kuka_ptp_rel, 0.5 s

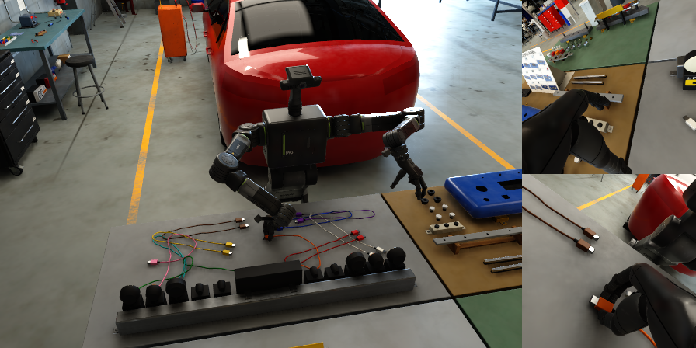R joints 98 28 -122 88 -58 92 49, 378 -196 15, 0 -14 -99, -100 -9 1, 14, tips 15 31 124, 24 60 125, 6 59 124, -10 40 60, -21 40 54. L joints 123 75 -108 121 -113 86 -93, 440 370 215, 8 -11 -99, -77 -64 0, 96, tips 15 12 123, 24 -105 124, 6 -106 125, -10 -40 66, -21 -39 60. Torso joints 303. Base. Camera 1669 -391 1191, -83 11 -55, 15 99 -3

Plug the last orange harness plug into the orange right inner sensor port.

R: PTP_REL {A1 5.46, A2 1.41, A3 1.81, A4 3.05, A5 1.08, A6 5.23, A7 -1.13}
R: GRIP(0.0)
R: SET_thumb({thumb_x 2.0, thumb_y 15.0, thumb_z -7.0})
R: SET_index({index_x -1.3, index_y -7.6, index_z -2.7})
R: SET_middle({middle_x -0.4, middle_y -6.9, middle_z -2.9})
R: SET_ring({ring_x -0.9, ring_y 1.7, ring_z -2.9})
R: SET_little({little_x -0.3, little_y 0.8, little_z -1.0})
